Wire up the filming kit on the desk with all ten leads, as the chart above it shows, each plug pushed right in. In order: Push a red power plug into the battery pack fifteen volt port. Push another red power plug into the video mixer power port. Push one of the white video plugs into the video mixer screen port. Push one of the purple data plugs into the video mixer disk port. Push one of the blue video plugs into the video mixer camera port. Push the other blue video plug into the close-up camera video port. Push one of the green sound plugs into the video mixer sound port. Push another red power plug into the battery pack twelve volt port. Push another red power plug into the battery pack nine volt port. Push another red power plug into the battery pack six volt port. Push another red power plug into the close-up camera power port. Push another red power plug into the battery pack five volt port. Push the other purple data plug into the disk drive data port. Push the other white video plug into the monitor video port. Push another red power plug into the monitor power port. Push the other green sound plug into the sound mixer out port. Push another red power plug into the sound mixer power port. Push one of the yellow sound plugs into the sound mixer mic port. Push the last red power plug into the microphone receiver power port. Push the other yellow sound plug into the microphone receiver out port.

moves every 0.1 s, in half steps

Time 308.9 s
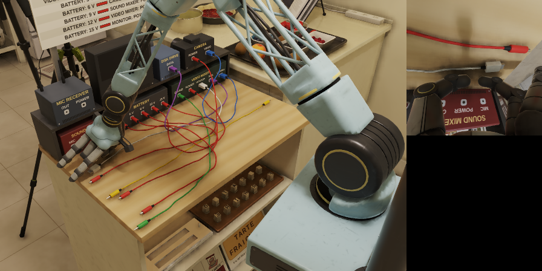C536 R412704501460590515441487420014t500480658i530625657m500518660r470622659e501548466

R499444503
R502440495
R506446493
R506468493
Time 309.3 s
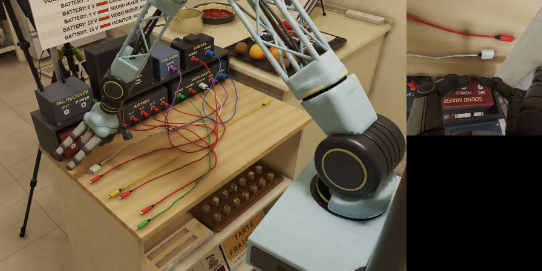C536 R412694500460590515441487420015t500480658i530625657m500518660r470622659e507541465

hold
R498500501
hold
hold
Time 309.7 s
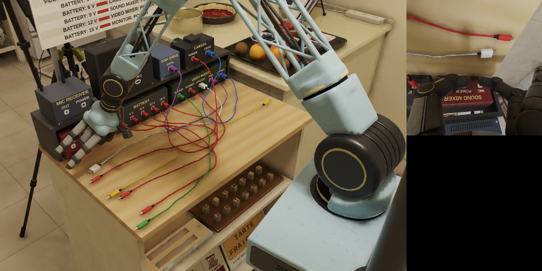C536 R412693500460591515441487420015t500480658i530625657m500518660r470622659e508540465

hold
R502498499500496500500
R501496497499488498500
R501494497499480496500
R501492497499472496500
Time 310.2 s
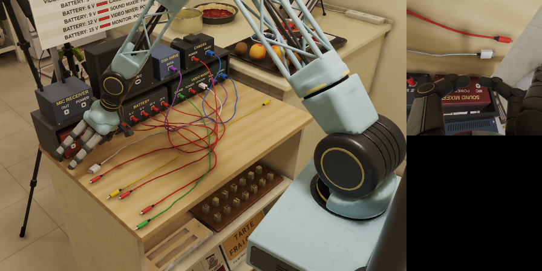C536 R412692499460591512447488416015t500480658i530625657m500518660r470622659e511541469

R506492493498466494500
R509492490498462494500
R510492486496460495500
R513492483496460495500
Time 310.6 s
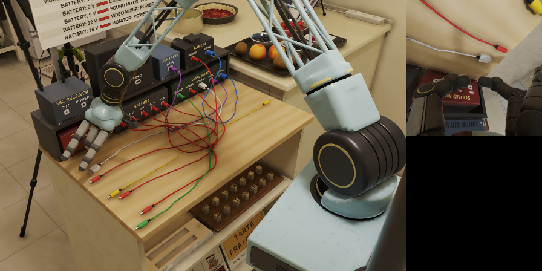C536 R414690498462592503466489407015t500480658i530625657m500518660r470622659e521545482

R513492484498460494500
R513492483498458494500
R510494486500458494500
R509494488500460494500
